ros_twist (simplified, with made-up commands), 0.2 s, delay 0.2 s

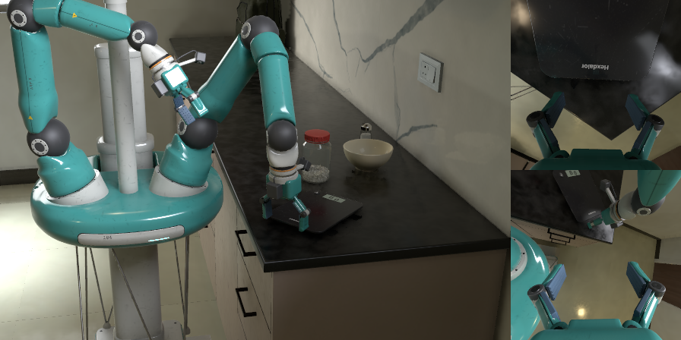R 283 173 277, 31 50 -81, 87 19 45, 96. L 380 369 31, -8 7 -99, 76 65 -1, 96. Camera 1849 2 770, -91 18 -37, 19 98 0

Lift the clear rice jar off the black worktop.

right_twist: {linear: {x: 0.000, y: 0.000, z: 0.000}, angular: {x: 0.00, y: 0.00, z: 0.00}}
right_gripper: {position: 0.096}
left_twist: {linear: {x: -0.027, y: 0.035, z: -0.010}, angular: {x: 0.01, y: -0.02, z: -0.04}}
left_gripper: {position: 0.096}
